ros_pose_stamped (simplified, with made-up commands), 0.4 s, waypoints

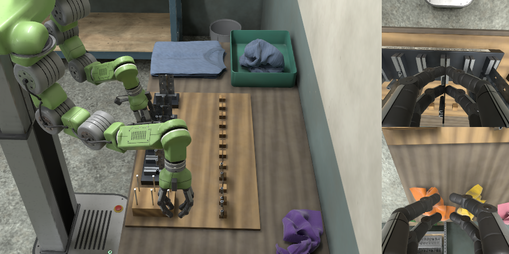R 508 -489 218, 0 -26 -97, 100 1 0, 13, tips 18 -15 146, 18 14 147, -18 15 147, -18 -14 147. L 366 -4 130, 27 -2 -96, 0 100 -2, 0, tips 19 6 146, 18 -6 146, -18 -8 146, -18 7 146. Base. Camera 611 -1375 1369, -4 73 -68, 100 5 -2
right_pose: {position: {x: 0.5078, y: -0.4892, z: 0.2179}, orientation: {x: 0.699, y: 0.704, z: -0.093, w: 0.091}}
right_gripper: {position: 0.0134}
right_thumb: {thumb_x: 0.0185, thumb_y: -0.0149, thumb_z: 0.1462}
right_index: {index_x: 0.0184, index_y: 0.0145, index_z: 0.1466}
right_middle: {middle_x: -0.0184, middle_y: 0.0147, middle_z: 0.1466}
right_ring: {ring_x: -0.0184, ring_y: -0.0143, ring_z: 0.1467}
left_pose: {position: {x: 0.3663, y: -0.0036, z: 0.1305}, orientation: {x: -0.003, y: 0.991, z: -0.008, w: 0.134}}
left_gripper: {position: 0.0000}
left_thumb: {thumb_x: 0.0186, thumb_y: 0.0064, thumb_z: 0.1462}
left_index: {index_x: 0.0184, index_y: -0.0065, index_z: 0.1462}
left_middle: {middle_x: -0.0184, middle_y: -0.0076, middle_z: 0.1464}
left_ring: {ring_x: -0.0184, ring_y: 0.0070, ring_z: 0.1464}
base: {forward: 0.0000, left: 0.0000, turn_left: 0.000}

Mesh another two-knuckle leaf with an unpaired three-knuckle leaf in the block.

right_pose: {position: {x: 0.5076, y: -0.4891, z: 0.2180}, orientation: {x: 0.699, y: 0.704, z: -0.093, w: 0.091}}
right_thumb: {thumb_x: 0.0184, thumb_y: -0.0143, thumb_z: 0.1462}
right_index: {index_x: 0.0184, index_y: 0.0142, index_z: 0.1466}
right_middle: {middle_x: -0.0184, middle_y: 0.0141, middle_z: 0.1467}
right_ring: {ring_x: -0.0184, ring_y: -0.0141, ring_z: 0.1468}
left_pose: {position: {x: 0.3676, y: -0.0037, z: 0.1167}, orientation: {x: -0.003, y: 0.991, z: -0.008, w: 0.134}}
left_gripper: {position: 0.0001}
left_thumb: {thumb_x: 0.0186, thumb_y: 0.0041, thumb_z: 0.1451}
left_index: {index_x: 0.0184, index_y: -0.0024, index_z: 0.1444}
left_middle: {middle_x: -0.0184, middle_y: -0.0033, middle_z: 0.1449}
left_ring: {ring_x: -0.0184, ring_y: 0.0022, ring_z: 0.1446}
base: {forward: 0.0000, left: 0.0001, turn_left: 0.000}
